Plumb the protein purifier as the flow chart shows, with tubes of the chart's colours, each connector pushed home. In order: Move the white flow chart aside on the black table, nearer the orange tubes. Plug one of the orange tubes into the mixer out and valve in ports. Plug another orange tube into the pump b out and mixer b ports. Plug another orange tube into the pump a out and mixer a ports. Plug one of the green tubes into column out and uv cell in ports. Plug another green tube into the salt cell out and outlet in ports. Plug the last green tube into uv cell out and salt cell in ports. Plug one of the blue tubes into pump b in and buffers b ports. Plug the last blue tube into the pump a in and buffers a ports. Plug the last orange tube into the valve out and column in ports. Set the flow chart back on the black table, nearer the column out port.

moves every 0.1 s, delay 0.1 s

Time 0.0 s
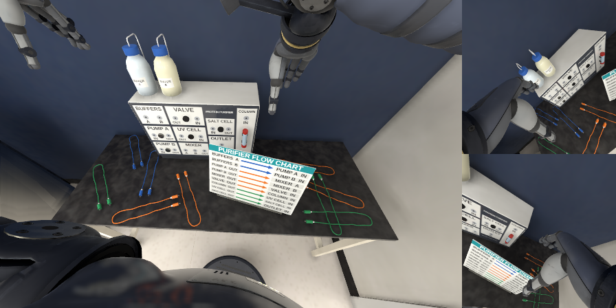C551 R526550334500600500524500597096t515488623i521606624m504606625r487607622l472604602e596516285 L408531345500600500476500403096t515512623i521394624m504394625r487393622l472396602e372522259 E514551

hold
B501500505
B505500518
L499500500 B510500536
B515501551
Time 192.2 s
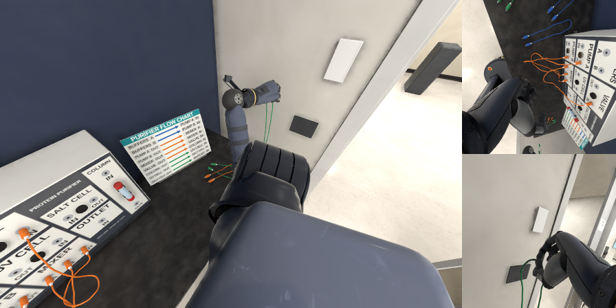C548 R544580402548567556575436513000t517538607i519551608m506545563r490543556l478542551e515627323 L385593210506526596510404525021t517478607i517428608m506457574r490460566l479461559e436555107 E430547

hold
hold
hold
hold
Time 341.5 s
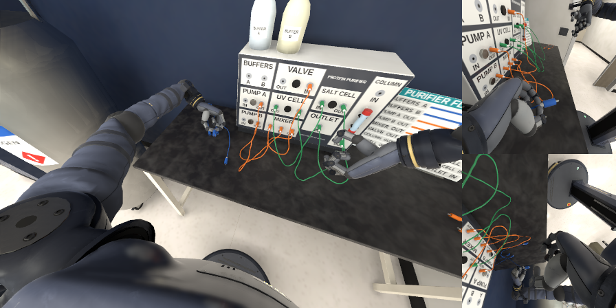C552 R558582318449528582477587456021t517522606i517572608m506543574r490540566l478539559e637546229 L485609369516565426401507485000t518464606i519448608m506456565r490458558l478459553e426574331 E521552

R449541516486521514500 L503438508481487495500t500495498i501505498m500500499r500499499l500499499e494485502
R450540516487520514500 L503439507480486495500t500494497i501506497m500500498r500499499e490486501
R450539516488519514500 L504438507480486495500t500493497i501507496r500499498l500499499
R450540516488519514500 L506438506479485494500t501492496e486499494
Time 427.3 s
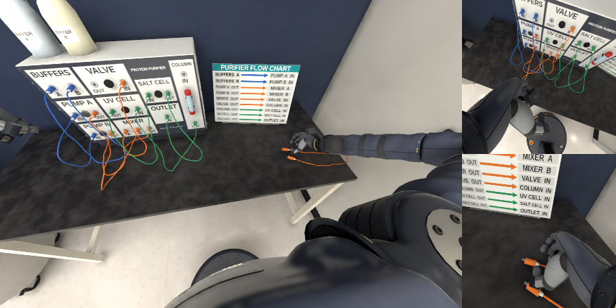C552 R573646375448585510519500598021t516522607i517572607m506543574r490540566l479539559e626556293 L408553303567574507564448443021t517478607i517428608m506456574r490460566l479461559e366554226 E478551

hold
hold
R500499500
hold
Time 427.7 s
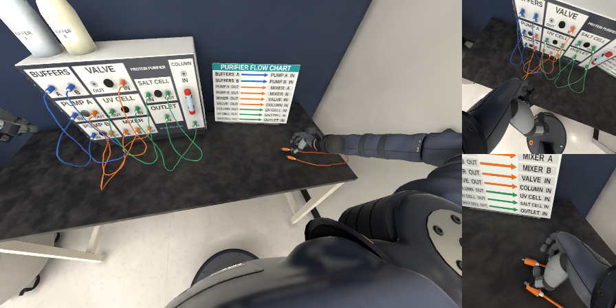C552 R573645376448585510519500598021t516522607i517572607m506543574r490540566l479539559e626556292 L408553303567574507564448443021t517478607i517428608m506456574r490460566l479461559e366553226 E478552

hold
hold
Re500499501
Re500499501
Re500500501
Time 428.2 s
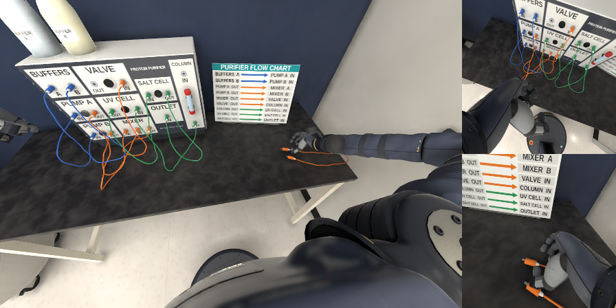C552 R573645376448585510519500598021t516522607i517572607m506543574r490540566l479539559e626556293 L408553303567574507564448443021t517478607i517428608m506456574r490460566l479461559e366554226 E478552

Re500500500
Re500500500
R500500500e499500501
Re500500500
R500500500500499499500e499500500
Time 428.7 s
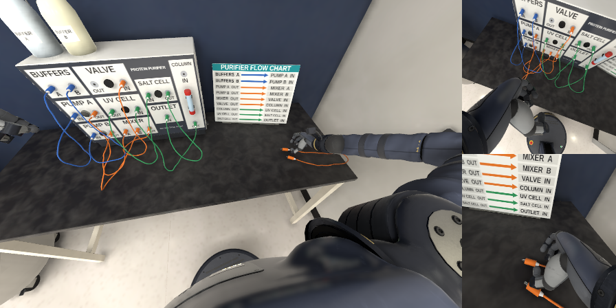C552 R573646376448585510519500598021t516522607i517572607m506543574r490540566l479539559e626556293 L408553303567574507564448443021t517478607i517428608m506456574r490460566l479461559e366554226 E478552

Re500500500
Re500500500
Re500500500
Re500500500
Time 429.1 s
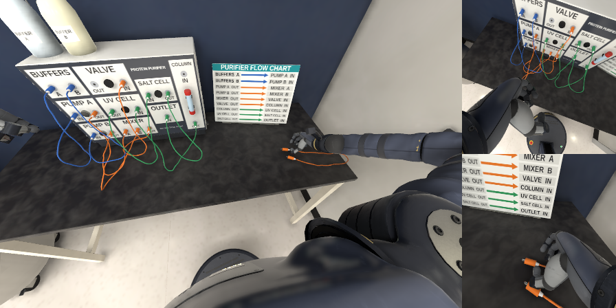C552 R573646376449585510518500598021t516522607i517572607m506543574r490540566l479539559e626556293 L408553303567574507564448443021t517478607i517428608m506456574r490460566l479461559e366554226 E478552

R500502500t501504500i501495501e499500501
R500509501
R500515502i501495500
R500517502t500502500i500494500
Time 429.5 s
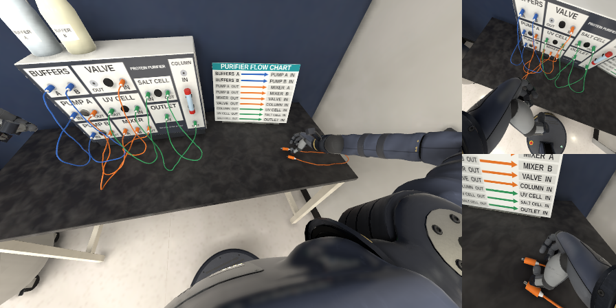C552 R574646376449585510518500598015t517526607i518568608m506543574r490540566l479539559e625556294 L408550303567574507564448443021t517478607i517428608m506456574r490460566l479461559e366553228 E478551

R499515502t500502500i500495500
R499511500500501501500t500502500i500495500
R500508499t501503500i501495500
Rt500503500i501495500
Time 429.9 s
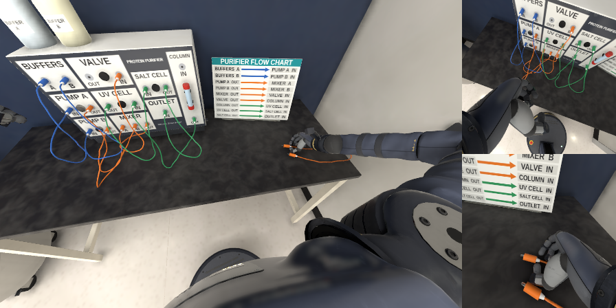C552 R573647377448585509519501598009t518528607i518562608m506543574r490540566l479539559e625556295 L408547303567574507564448443021t517478607i517428608m506456574r490460566l479461559e366551229 E478552

Rt500504500i501495500
R501503500t499504500i500495500
Rt499504500i500495500
Rt499504500i500495500
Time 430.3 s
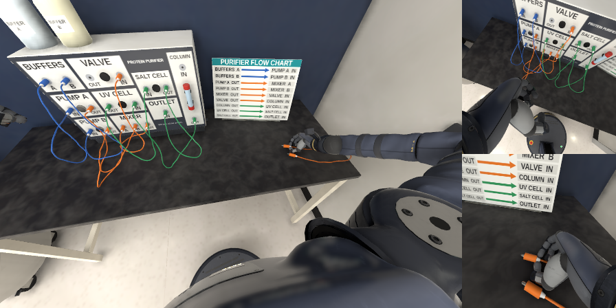C552 R573648377448585509519501598002t518532606i519556608m507543574r490540566l479539559e625557295 L408547303567574507564448443021t517478607i517428608m506456574r490460566l479461559e366551229 E478552

Ri500498500
Rt500503498i501497498m500500499
Rt500506497i501494497m500500497r500500497l500500498
R501499500t500509496i502491496l501500497e499497501 Le499495496
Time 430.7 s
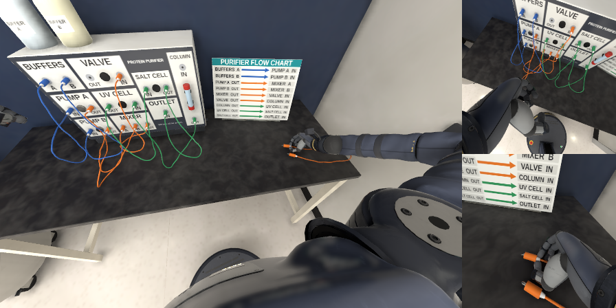C552 R573648377448585509519501598000t518534606i519554607m507543573r490540565l479539559e625557295 L408547303567574507564448443021t517478607i517428608m506456574r490460566l479461559e366551229 E478552

R500494500m500500497r500500497e499493500 Le498493495
R500489500m500500497r500500497l501501498e500490500 Le498494495
R500487500t501505498i500496498m500500497r500500497l501500498e500488500 Le498494495
R500491500t500503499i499497499m500500497l500500498e498490502
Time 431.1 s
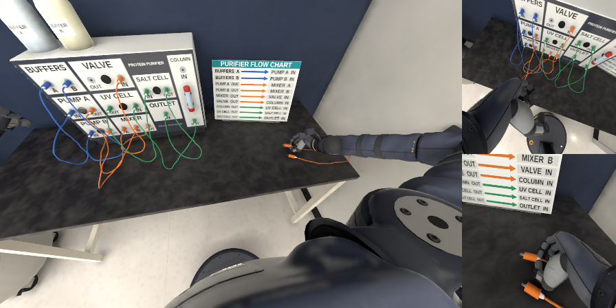C552 R573648376448585509519501598000t518536606i520552607m507543569r490540561l479540555e625557294 L408550303567574507564448443021t517478607i517428608m506456574r490460566l479461559e366552227 E478552

Rm500500497r500500497l500500498
Rm500500497r500501498
Rm500501498l500501499
R500499500 L501500500501501501500
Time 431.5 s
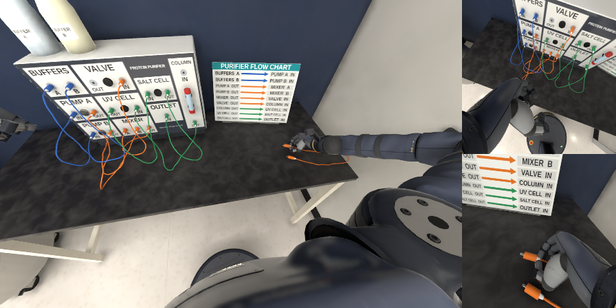C552 R573648376448585509519501598000t517535606i519552608m507544566r490541559l479540553e625557294 L408552303567574507564448443021t517478607i517428608m506456574r490460566l479461559e366552226 E478552

R500494500t501504498r500501499 L504503502504505503500
R499487499 L509509506509510507500
R494475499 L518519512515517511500
R487464498 L528529517520523515500
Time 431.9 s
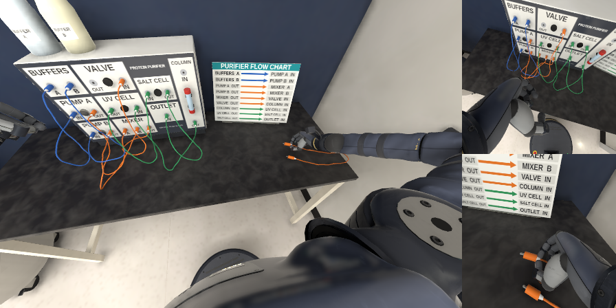C552 R572642376448585510519500598000t517535606i519552608m507544565r490542558l479541553e626556291 L412556305560580507559462428021t517478607i517428608m506456574r490460566l479461559e366555225 E478552

R476455496499499502500 L534538521524527517500
R466450495498498505500 L538543523526529518500
R461448494497498508500 L539545521527530518500
R460449494496497510500t501505498i501496498m500500499l500501499 L539546519528531518500
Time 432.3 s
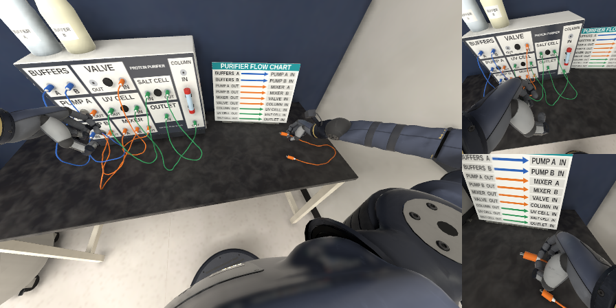C552 R559621374443582507517504598000t517535606i519552608m507544565r490542558l479541553e629554286 L427574315542589516527505404021t517478607i517428608m506456574r490460566l479461559e367566225 E478552

R462449493496497511500t501506497i501495497r499501499 L539545516528531518500
R463448492495497513500t501507497i501494497m500501498r499501498l500501499 L539544513528530518500e507528498
R465446492495496514500l500500499 L541544511529530518500
R468446491494496515500t501508496i502493496 L543545509529530518500
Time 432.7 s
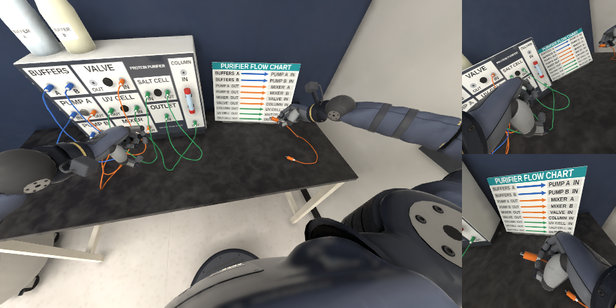C552 R543598371429570499511513598000t517536606i519552608m507545563r489542557l478542552e628553287 L443593322530588537477544414021t517478607i517428608m506456574r490460566l479461559e370578225 E478552

R471446490494496515500r500501499 L545546507528530518500
R472444489493496516500t501507497m500500499 L548547506528530517500
R473443488493496517500t501506497i497495497 L550546505528529516500
R475444487493496518500t501505498 L552544503527527516500
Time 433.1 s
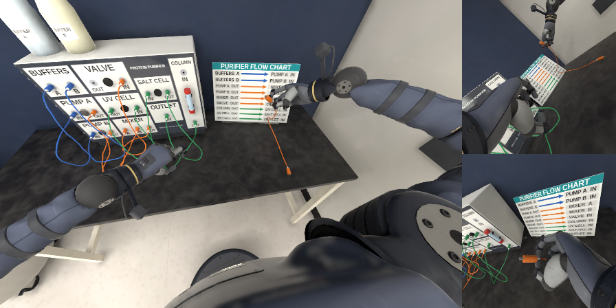C552 R530574365415551488501524597000t517536606i522552608m507545563r490543556l478542551e627552289 L463612326530575559433560457021t517478607i517428608m506456574r490460566l479461559e375588232 E478552

R476444486493496519500t502506497 L553543502526525516500
R476445485492496519500i501494497 L552540501524524515500
R475447483492496519500t502508497i502493496 L546534500521522514500
R474450483492496519500 L538527500518519512500
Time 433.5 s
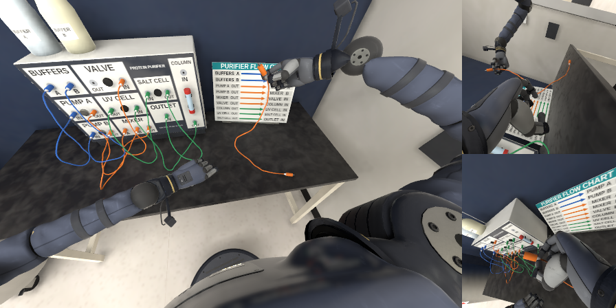C552 R519549358405525479488534593000t517536606i520552608m507545562r490543556l478542551e626551293 L485628327537559571413549505021t517478607i517428608m506456574r490460566l479461559e383590250 E478552

R474453482493496518500i501492496 L525518500514514509500
R474456483493496518500t501507497i498494496 L513510500510510506500
R473458483493496518500t501506497i496495497 L505504499505505503500
R472461484493497518500
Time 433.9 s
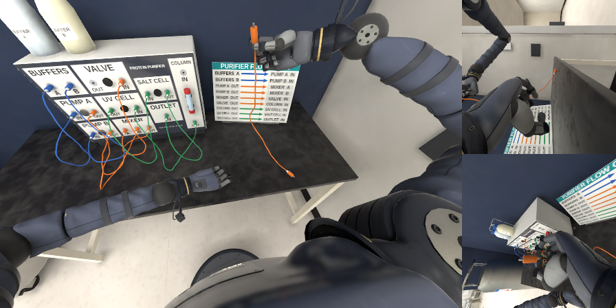C552 R508529351404496472473539588000t516537606i521552608m507545562r490543556l478542551e622550299 L493633327543551574411538526021t517478607i517428608m506456574r490460566l479461559e388589258 E478552

R471464487493497518500t502504499i499496498m500500501
R470466490492497518500r500500501
R469469496492497518500m500499502r500499501l501500501
R470473503493497518500
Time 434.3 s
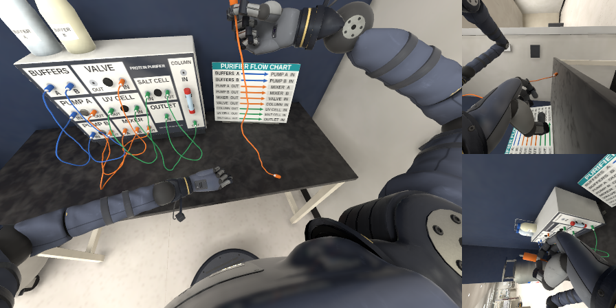C552 R496513346410468470459540582000t517536607i519552608m507545563r490543557l478542552e616548308 L493633327543552574411538526021t517478607i517428608m506456574r490460566l479461559e388589258 E478552

R475480511494498516500t501505498
R480487516495498512500i501494497
R487492517497499507500t501506497i501494496m500501499r500501499l500500499
R493495515t502507497i502493496
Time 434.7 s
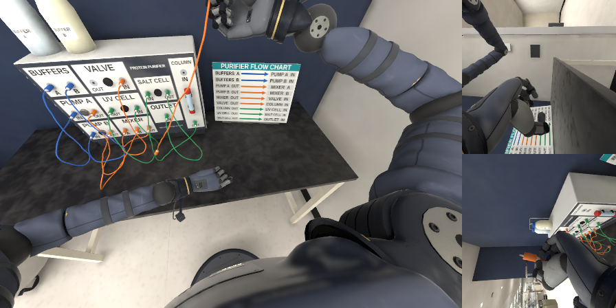C552 R487505352418451470449537578000t517536606i519552608m507544564r490542557l478541552e607549317 L493633327543552574411538525021t517478607i517428608m506456574r490460566l479461559e388589258 E478552

R497498511t502508496i502492495
R499499507t501505498i500495497m500500499
Rt501504499i498496498m500499500
R500500501m500499501r500500501l501500501
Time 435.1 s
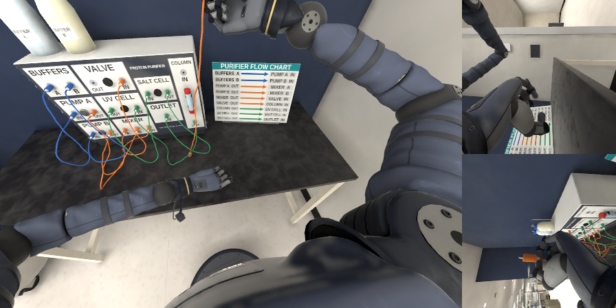C552 R486505355418450470449537578000t517536606i519552608m507545563r490543556l478541551e605550320 L493633327543552574411538525021t517478607i517428608m506456574r490460566l479461559e388589258 E478552

Rt501504498r500499501
hold
hold
hold
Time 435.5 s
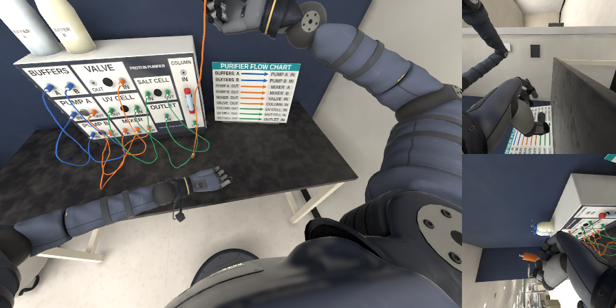C552 R486505356418450470449537578000t517536606i519552608m507544564r490542557l479541552e605550320 L493633327543552574411538525021t517478607i517428608m506456574r490460566l479461559e388589258 E478552

hold
hold
hold
hold
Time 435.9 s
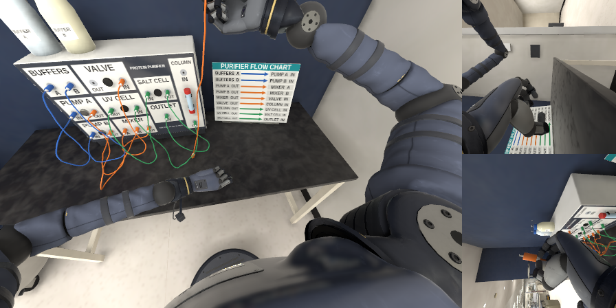C552 R486505356418450470449537578000t517536606i519552608m507544564r490542557l479541552e605550319 L493633327543552574411538525021t517478607i517428608m506456574r490460566l479461559e388589258 E478552

hold
hold
R491499499
R482499498
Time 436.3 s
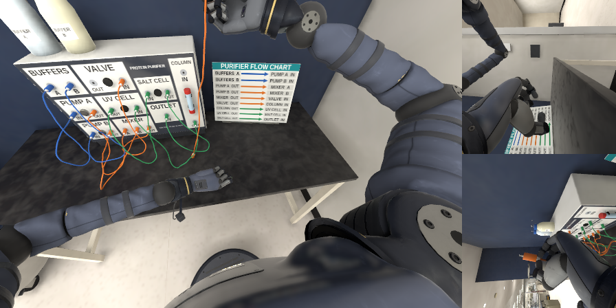C552 R485505355418450470449537578000t517536606i519552608m507544564r490542557l479541552e604549320 L493633327543552574411538525021t517478607i517428608m506456574r490460566l479461559e388589258 E478552

R474499497
R470500497
R468500496
R468499496
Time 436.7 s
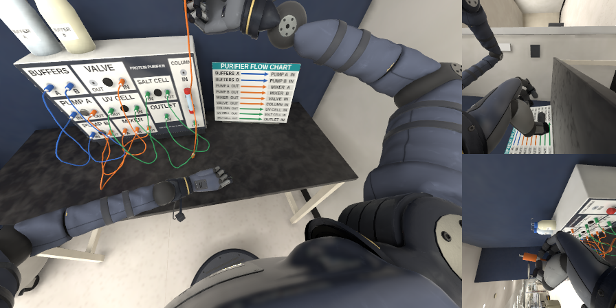C552 R472505354418450470449537578000t517536606i519552608m507544564r490542557l479541552e597537323 L493633327543552574411538525021t517478607i517428608m506456574r490460566l479461559e388589258 E478552

R468499497t501505498i501495497m500500501
R467500497
R467500497
R467499497t501504498
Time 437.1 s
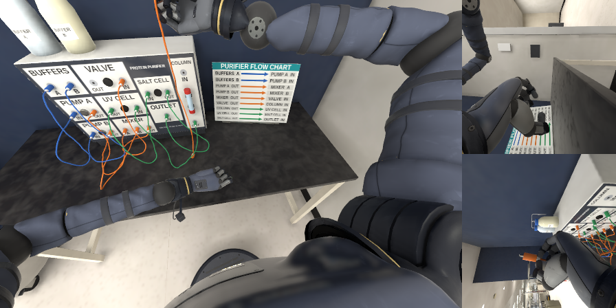C552 R458504352418450470449537578000t517536606i519552608m507544565r490542557l479541552e586522325 L493633327543552574411538525021t517478607i517428608m506456574r490460566l479461559e388589258 E478552

R468499497
R470499497
R475499497
R480499497
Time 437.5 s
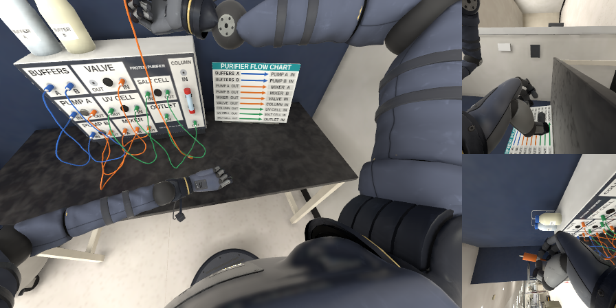C552 R446504351418451470449537578000t517536606i519552608m507544565r490542557l479541552e573514326 L493633327543552574411538525021t517478607i517428608m506456574r490460566l479461559e388589258 E478552

R487499498
R493498499
R497492500
R499485500
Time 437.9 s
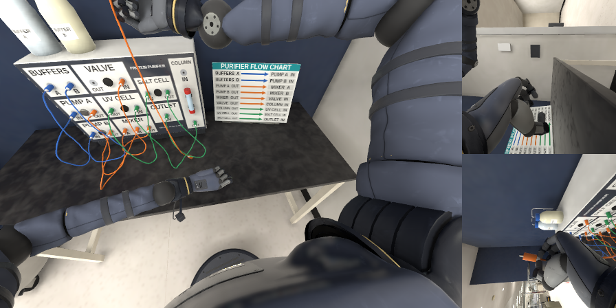C552 R442503351418450471449537578000t517536606i519552608m507544565r490542557l479541552e569512326 L493633327543552574411538525021t517478607i517428608m506456574r490460566l479461559e388589258 E478552

R500480499
R500477499
R500475499
R500474500
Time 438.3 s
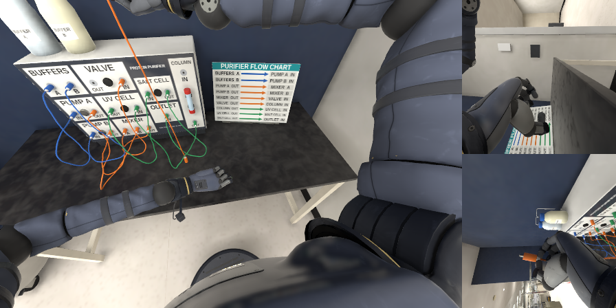C552 R441493351418451470449537578000t517536606i519552608m507544565r490542557l479541552e569509324 L493633327543552574411538525021t517478607i517428608m506456574r490460566l479461559e388589258 E478552

R501474500
R501475500
R500477500
R500482500
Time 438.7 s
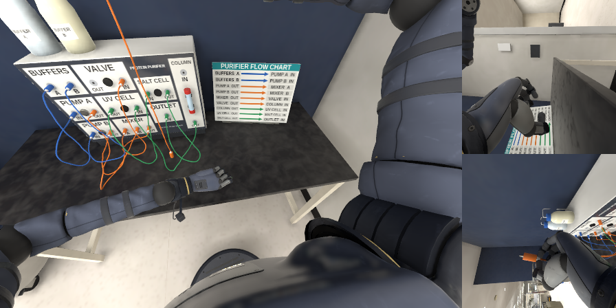C552 R442483351418451470449537578000t517536606i519552608m507544565r490542557l479541552e568506322 L493633327543552574411538525021t517478607i517428608m506456574r490460566l479461559e388589258 E478552

R500490500
R500496500
hold
hold
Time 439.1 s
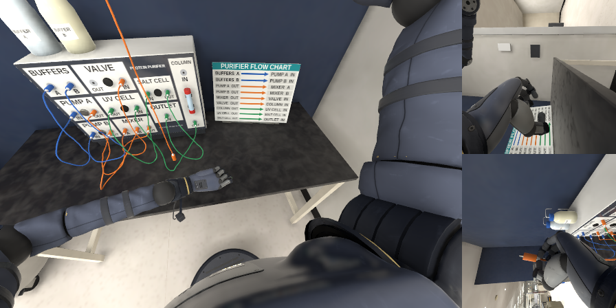C552 R442480351418451470449537578000t517536606i519552608m507544565r490542557l479541552e568505322 L493633327543552574411538525021t517478607i517428608m506456574r490460566l479461559e388589258 E478552

hold
hold
hold
hold
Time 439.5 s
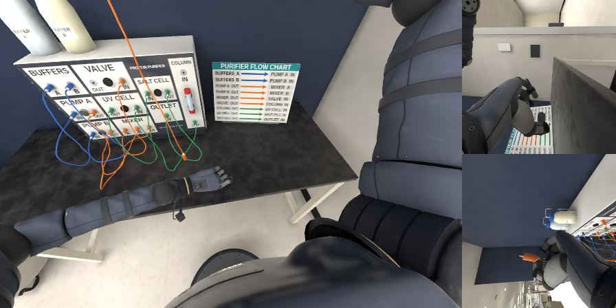C552 R442480351418451470449537578000t517536606i519552608m507544565r490542557l479541552e568505322 L493633327543552574411538525021t517478607i517428608m506456574r490460566l479461559e388589258 E478552

hold
hold
hold
hold
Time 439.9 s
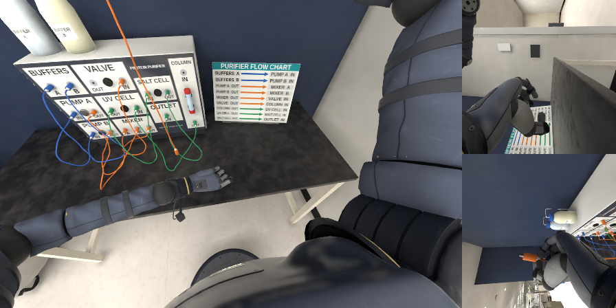C552 R442480351418451470449537578000t517536606i519552608m507544565r490542557l479541552e568505322 L493633327543552574411538525021t517478607i517428608m506456574r490460566l479461559e388589258 E478552

hold
hold
hold
hold
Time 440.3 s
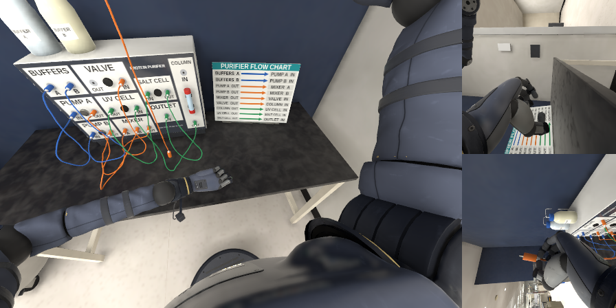C552 R442480351418451470449537578000t517536606i519552608m507544565r490542557l479541552e568505322 L493633327543552574411538525021t517478607i517428608m506456574r490460566l479461559e388589258 E478552

hold
hold
hold
hold
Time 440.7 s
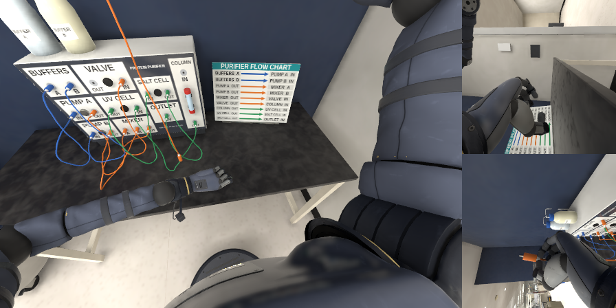C552 R442480351418450470449537578000t517536606i519552608m507544565r490542557l479541552e568505322 L493633327543552574411538525021t517478607i517428608m506456574r490460566l479461559e388589258 E478552

hold
hold
hold
hold
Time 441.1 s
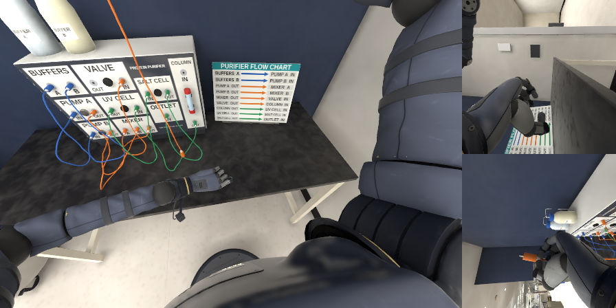C552 R442480351418450470449537578000t517536606i519552608m507544565r490542557l479541552e568505322 L493633327543552574411538525021t517478607i517428608m506456574r490460566l479461559e388589258 E478552

hold
hold
hold
hold
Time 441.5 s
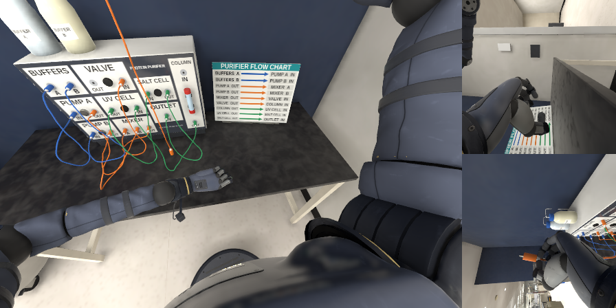C552 R442480351418450470449537578000t517536606i519552608m507544565r490542557l479541552e568505322 L493633327543552574411538525021t517478607i517428608m506456574r490460566l479461559e388589258 E478552

hold
hold
hold
hold
